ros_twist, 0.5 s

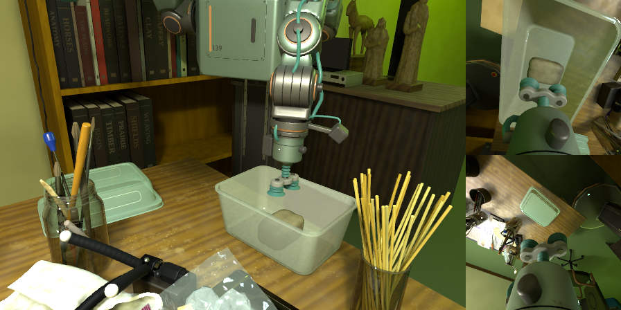R 614 -145 424, 6 16 -99, -92 -38 -12, 40. L 583 331 99, 10 2 -100, 95 -30 9, 40. Camera 1133 497 394, -83 -41 -37, -45 89 2

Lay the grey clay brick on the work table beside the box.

right_twist: {linear: {x: 0.000, y: 0.000, z: 0.000}, angular: {x: 0.00, y: 0.00, z: 0.00}}
right_gripper: {position: 0.040}
left_twist: {linear: {x: 0.016, y: 0.008, z: -0.108}, angular: {x: -0.02, y: 0.14, z: 0.00}}
left_gripper: {position: 0.040}
